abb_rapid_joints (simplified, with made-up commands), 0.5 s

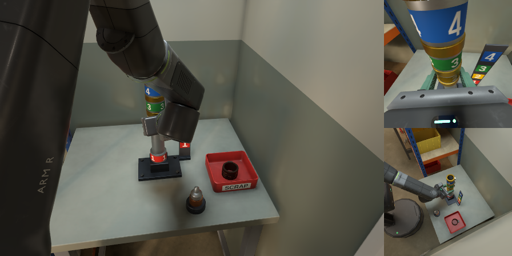R joints 30 47 83 91 39 61, 662 -190 189, 83 24 -50, 28 -96 0, 54. Torso joints 476. Base. Camera 18 -216 605, 82 -10 -56, -11 -99 3
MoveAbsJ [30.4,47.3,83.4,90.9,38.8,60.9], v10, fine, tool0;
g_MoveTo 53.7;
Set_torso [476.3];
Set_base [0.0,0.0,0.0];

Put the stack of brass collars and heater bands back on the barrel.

MoveAbsJ [31.8,56.9,82.7,100.8,41.0,46.9], v200, fine, tool0;
g_MoveTo 43.7;
Set_base [-0.2,0.2,0.0];
